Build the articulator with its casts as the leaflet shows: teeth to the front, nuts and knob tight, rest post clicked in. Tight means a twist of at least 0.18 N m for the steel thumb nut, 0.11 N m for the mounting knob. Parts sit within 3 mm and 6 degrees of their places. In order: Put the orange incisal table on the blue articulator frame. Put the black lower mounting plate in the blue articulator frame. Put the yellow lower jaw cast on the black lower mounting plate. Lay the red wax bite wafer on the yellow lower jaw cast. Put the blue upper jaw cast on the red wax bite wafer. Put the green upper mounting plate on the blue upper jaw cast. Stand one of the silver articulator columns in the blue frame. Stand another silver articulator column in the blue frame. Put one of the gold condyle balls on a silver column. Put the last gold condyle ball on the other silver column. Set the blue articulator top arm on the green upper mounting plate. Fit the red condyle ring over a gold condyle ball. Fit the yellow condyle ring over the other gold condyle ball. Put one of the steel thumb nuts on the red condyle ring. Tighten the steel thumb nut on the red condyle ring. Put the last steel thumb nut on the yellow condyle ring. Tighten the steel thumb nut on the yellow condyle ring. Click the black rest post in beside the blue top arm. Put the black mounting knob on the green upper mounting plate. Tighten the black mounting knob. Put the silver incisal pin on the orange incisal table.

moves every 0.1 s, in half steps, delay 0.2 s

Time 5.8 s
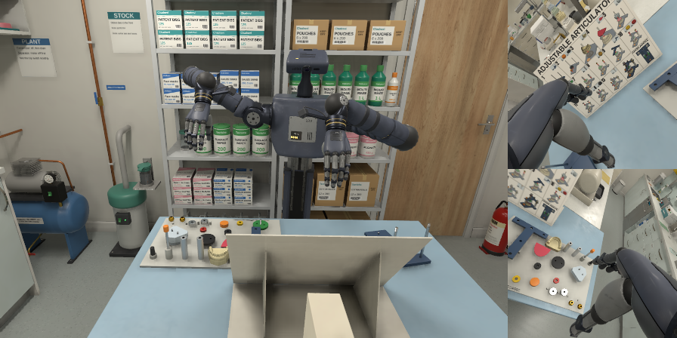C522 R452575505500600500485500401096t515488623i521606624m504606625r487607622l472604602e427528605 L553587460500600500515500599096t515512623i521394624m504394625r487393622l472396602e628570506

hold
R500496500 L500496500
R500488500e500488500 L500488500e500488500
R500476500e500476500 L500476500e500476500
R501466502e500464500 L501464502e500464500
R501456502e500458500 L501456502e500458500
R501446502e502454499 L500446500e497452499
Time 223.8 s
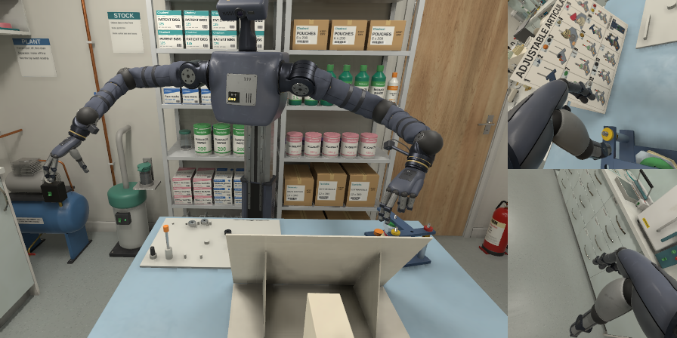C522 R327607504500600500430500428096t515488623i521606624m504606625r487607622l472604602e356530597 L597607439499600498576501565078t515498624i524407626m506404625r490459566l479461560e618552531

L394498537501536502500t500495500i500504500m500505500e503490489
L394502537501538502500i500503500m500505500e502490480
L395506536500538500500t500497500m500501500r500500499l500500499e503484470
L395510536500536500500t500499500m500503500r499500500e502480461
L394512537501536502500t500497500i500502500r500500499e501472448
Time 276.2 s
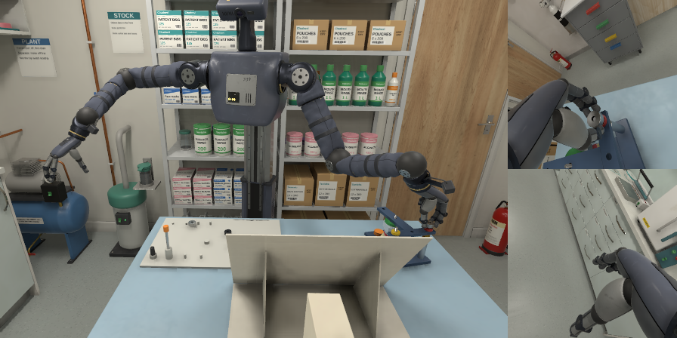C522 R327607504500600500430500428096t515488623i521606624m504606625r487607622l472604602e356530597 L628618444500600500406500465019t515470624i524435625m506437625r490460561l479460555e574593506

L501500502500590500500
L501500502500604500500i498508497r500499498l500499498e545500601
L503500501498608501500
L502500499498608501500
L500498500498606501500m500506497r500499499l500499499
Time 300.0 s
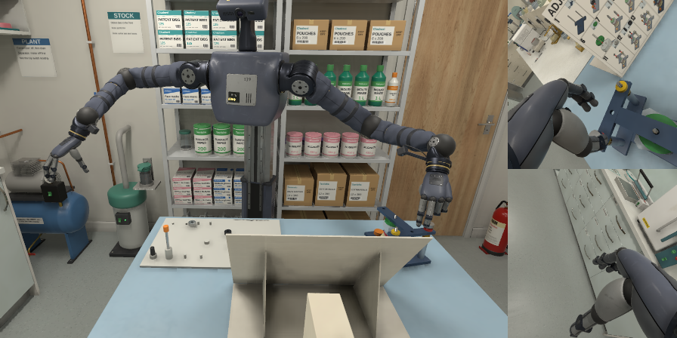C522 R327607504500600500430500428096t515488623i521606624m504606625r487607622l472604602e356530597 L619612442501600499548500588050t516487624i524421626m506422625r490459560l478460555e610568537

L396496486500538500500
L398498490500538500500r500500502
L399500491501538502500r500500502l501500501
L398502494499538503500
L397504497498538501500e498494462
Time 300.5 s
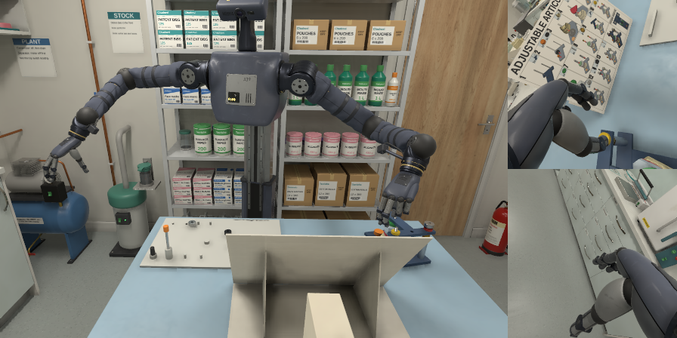C522 R327607504500600500430500428096t515488623i521606624m504606625r487607622l472604602e356530597 L592610438501600500575499567051t515487624i524420626m506420625r490459564l478460558e610567530

L398504501500538500500
L400504505501538502500
L399506507499538503500
L399508507499538503500
L400508512498538501500
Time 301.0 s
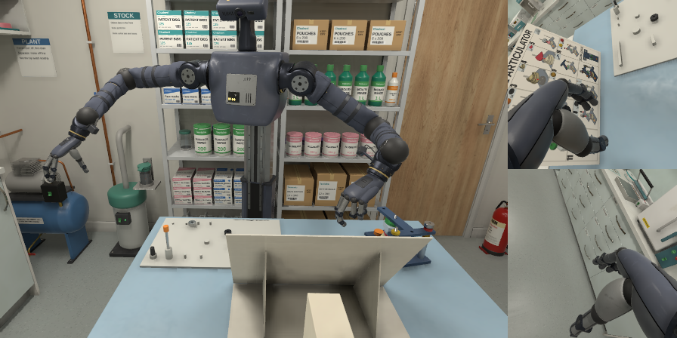C522 R327607504500600500430500428096t515488623i521606624m504606625r487607622l472604602e356530597 L564611438501600500593499536051t515487624i524420626m506420625r490459566l479460559e609566519

L399508515500538500500
L399510519500538500500
L399510522501538502500
L400510524501538502500
L401510525501538502500
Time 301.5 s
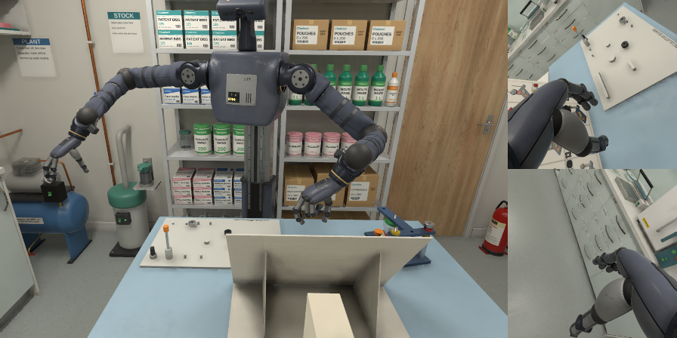C522 R327607504500600500430500428096t515488623i521606624m504606625r487607622l472604602e356530597 L538614441501600499600499502051t515487624i524420626m506420625r490459566l479460559e601572506

L401512530498538501500
L401514534498538501500
L402514536500538500500
L402516539501538502500
L401516541501538502500
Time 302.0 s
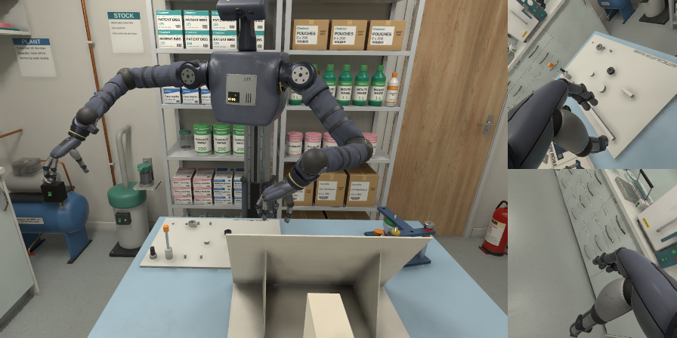C522 R327607504500600500430500428096t515488623i521606624m504606625r487607622l472604602e356530597 L511617449500600499594499467051t515487624i524420626m506420625r490459566l479460559e585580495

L402518543500538500500
L403518548500538500500
L405518551500538500500
L404520554501538502500e409516490
L404522554500538500500e405514494
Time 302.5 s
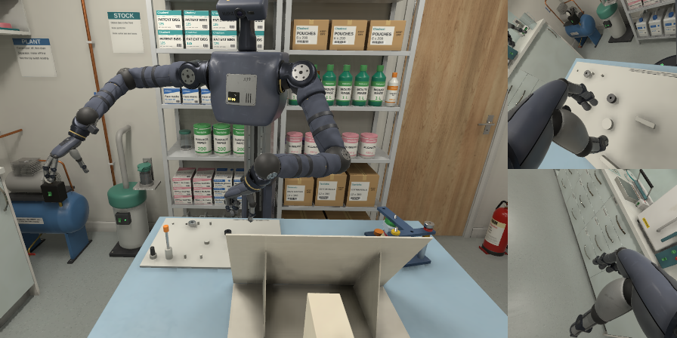C522 R327607504500600500430500428096t515488623i521606624m504606625r487607622l472604602e356530597 L485622461500600500577500436051t515487624i524420626m506420625r490459566l479460559e564585487

L404524558500536500500
L405524560498536501500e413494487
L409528562499536503500e415486486
L414532559501536502500e412488497
L424536556501530502500
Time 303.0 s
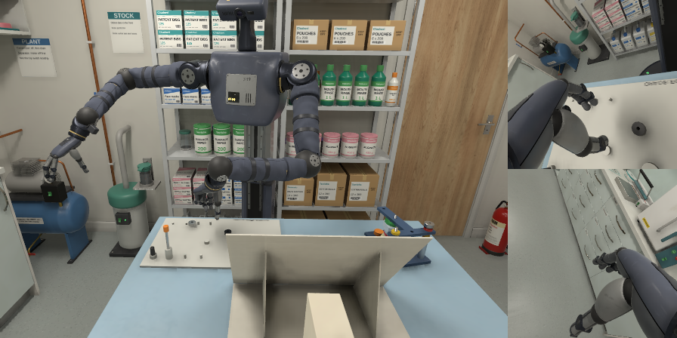C522 R327607504500600500430500428096t515488623i521606624m504606625r487607622l472604602e356530597 L459628476500600500550500413051t515487624i524420626m506420625r490459566l479460559e539587485

L436536548500524500500
L459534532498516501500
L480528517498510501500
L495516508
hold
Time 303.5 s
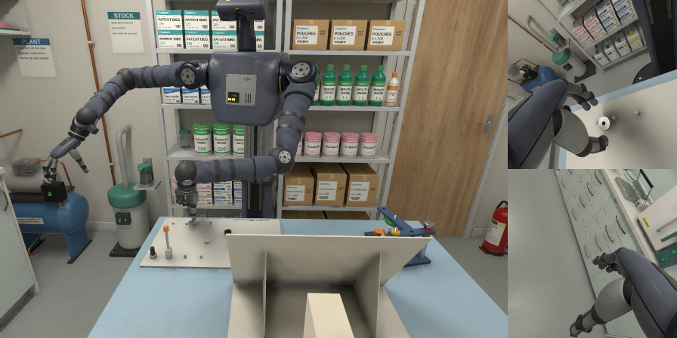C522 R327607504500600500430500428096t515488623i521606624m504606625r487607622l472604602e356530597 L442637489500600500527500404051t515487624i524420626m506420625r490459566l479460559e518585487

hold
hold
hold
hold
L501512497t500495500i500505500m500505500
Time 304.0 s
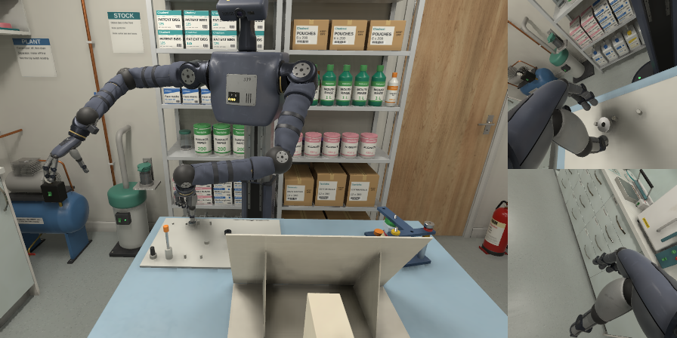C522 R327607504500600500430500428096t515488623i521606624m504606625r487607622l472604602e356530597 L440640490500600499525499403051t515487624i524420626m506420625r490459566l479460559e517585488

L501524495502500499500e497494495
L501528497t500495500i500506500m500505500e495488489
L498526497t499496500i500506500m500505500e494486487
L499522498t499496500i500506500m500505500e497490490
L500516500t500496500i500506500m500505500e499494494
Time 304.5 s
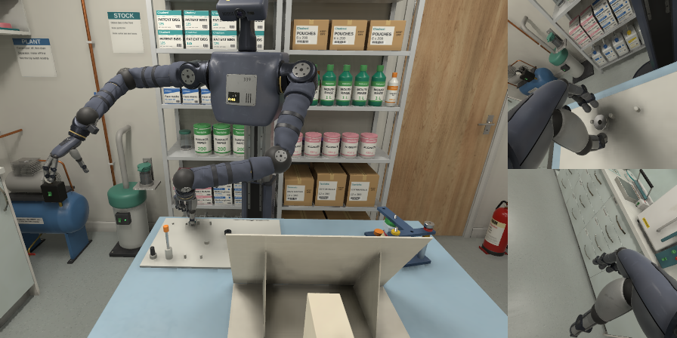C522 R327607504500600500430500428096t515488623i521606624m504606625r487607622l472604602e356530597 L440643490500600500525500403042t516482625i524425626m506425625r490459566l479460559e516584486

L503510501t500495500i500506500m500505500
Lt500495500i500506500m500505500
L500502500t500495500i500506500m500505500
Lt500495500i500506500m500505500
Lt500499500i499502500m500505500
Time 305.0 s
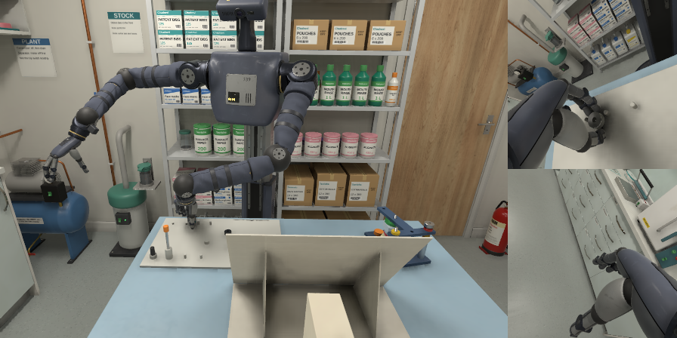C522 R327607504500600500430500428096t515488623i521606624m504606625r487607622l472604602e356530597 L440647489500600500525500403026t515476625i524435626m506433625r490459566l479460559e516583485

Li499501499m500505500
Lt500495499i499505499m500501500
L502500499t501489498i499507499m500501499r500500499l500500499
L502496499t501488497i499507498m500502498r500500497l500500497
L502492499
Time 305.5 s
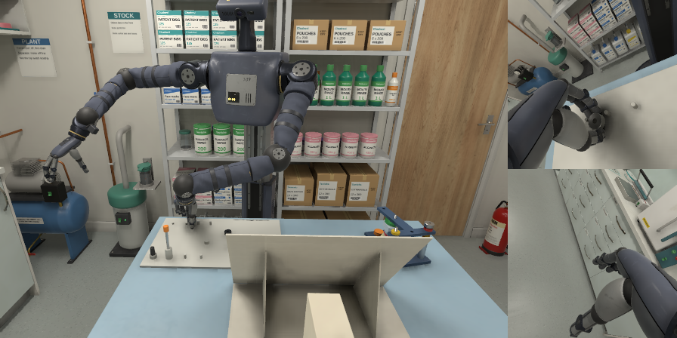C522 R327607504500600500430500428096t515488623i521606624m504606625r487607622l472604602e356530597 L440647489500600500525500403022t515475625i524438626m506439626r490459566l479460559e515583485

L500484500r500500497l501500498
L500476500m500503499r500500497l501499498
L500472500l501499498
L500470500m499504499r500500497l500500498
L502476499i499508498l500500498
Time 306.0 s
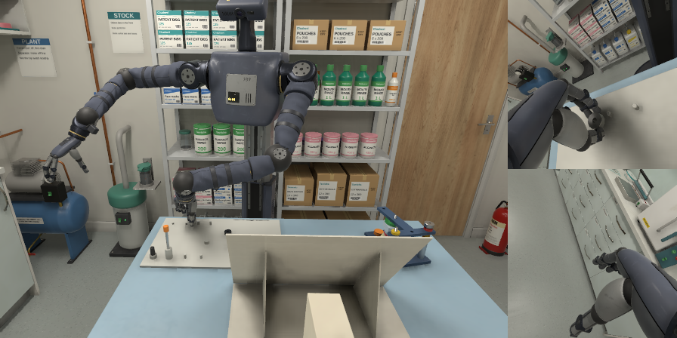C522 R327607504500600500430500428096t515488623i521606624m504606625r487607622l472604602e356530597 L440644489500600500525500403020t515473624i524438626m507438625r490459561l479460556e516582484

L503484501t501489498r500499497l500500498
L501492502l500499498
hold
Lt502488497r499499499l500499499
Lm500504498
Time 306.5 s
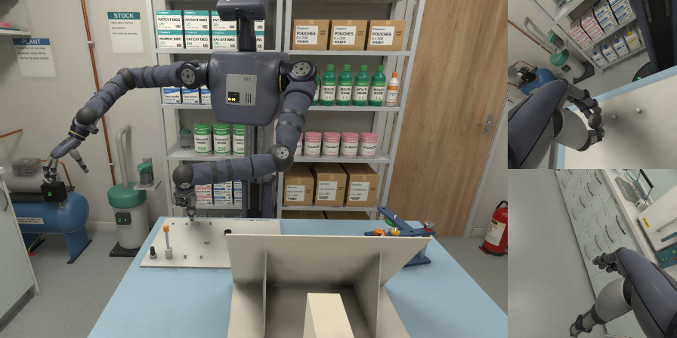C522 R327607504500600500430500428096t515488623i521606624m504606625r487607622l472604602e356530597 L440639489500600500525500403020t514473625i524438626m506438625r490459557l479459552e518582483

Lr500499499
L500498500500494500500t502488497i498509497r500499499
L500496500500488500500t502487497
L502496499500480500500
L502496499500472500500
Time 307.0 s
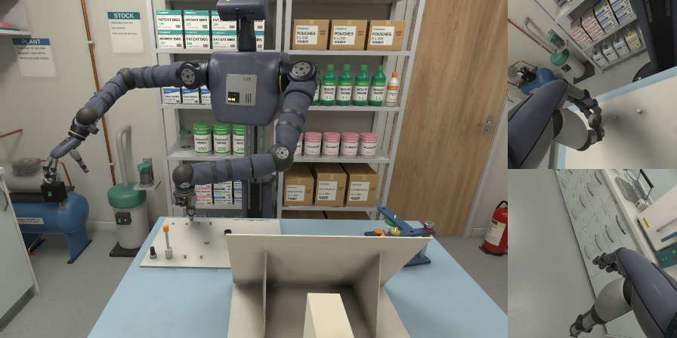C522 R327607504500600500430500428096t515488623i521606624m504606625r487607622l472604602e356530597 L440639489500600500526500404019t514473625i524438626m506439625r490457556l478458551e518582483

L503494498500466500500
L503492498501464502500
L505492497500462500500
L505492497500462500500
L505492497500462500500
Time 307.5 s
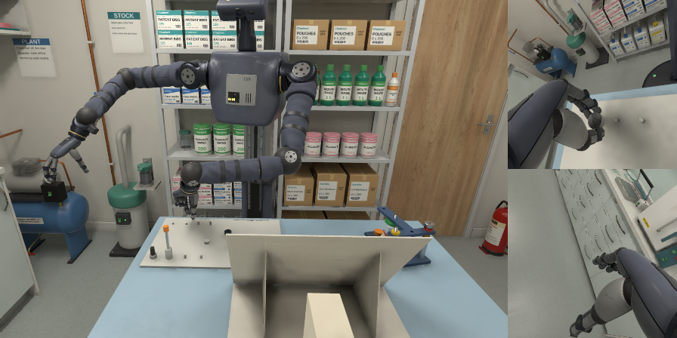C522 R327607504500600500430500428096t515488623i521606624m504606625r487607622l472604602e356530597 L440638489500600500550500414019t514473625i524438626m506439625r490457556l478458551e525585484

L507490496500462500500
L509490492500462500500
L511490491500462500500
L513488490500462500500
L514488492500462500500
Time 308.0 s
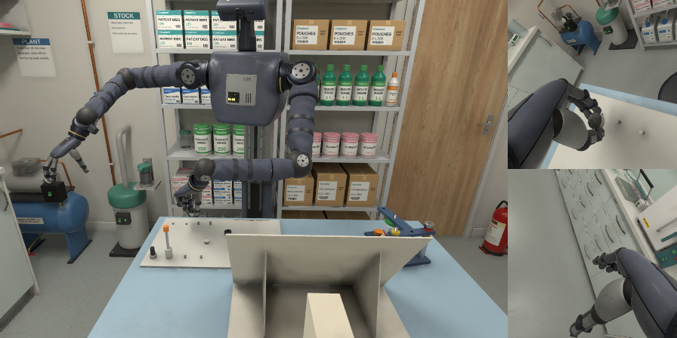C522 R327607504500600500430500428096t515488623i521606624m504606625r487607622l472604602e356530597 L442635488500600501577500436019t514473625i524438626m506439625r490457556l478458551e535589487

L516488488500462500500
L518488487500462500500
L518488484500462500500
L520488483500462500500
L523488484500462500500
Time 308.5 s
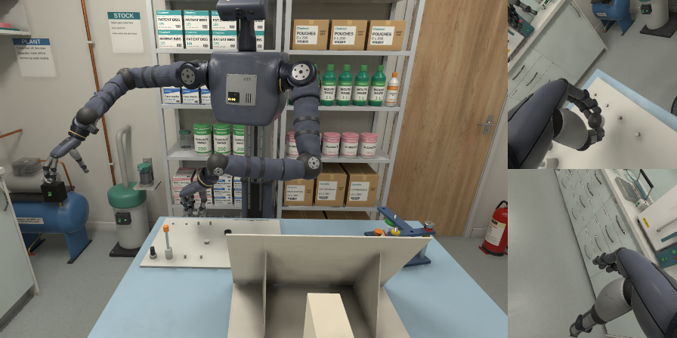C522 R327607504500600500430500428096t515488623i521606624m504606625r487607622l472604602e356530597 L446632485500600501595500467019t514473625i524438626m506439625r490457556l478458551e544592490

L525486480500462500500
L529486478500462500500
L530486477500462500500
L535486476500462500500
L537486475500462500500
